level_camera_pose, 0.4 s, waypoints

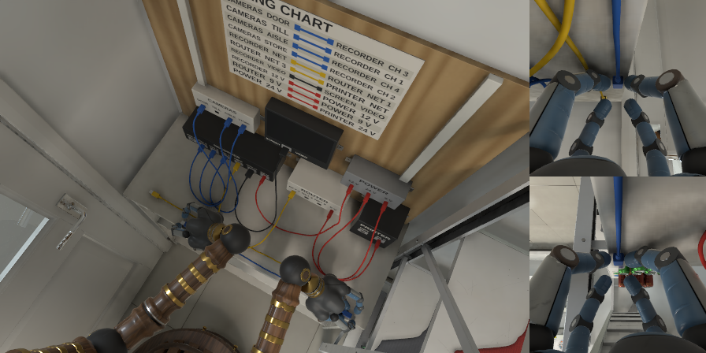R 254 1235 52, 60 72 -34, 79 -48 38, 34, tips 0 -27 179, 26 0 178, 0 27 179, -27 0 179. L -246 1235 327, -61 72 33, 11 49 -86, 34, tips 0 26 179, 27 -1 179, 0 -27 179, -27 0 179. Base. Camera 1264, 0 93 37, 100 0 0
R563809263560572466579452538034t500500500i500500500m500500500r500500500 L439809332439572533511549414034t500500500i500500500m500500500r500500500 B500500500

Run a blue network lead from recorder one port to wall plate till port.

R563810263560572466579451538020t500506500i495500500m500494500r507500500 L438810332439572533511549414025t500496498i497501499m500503499r503500499
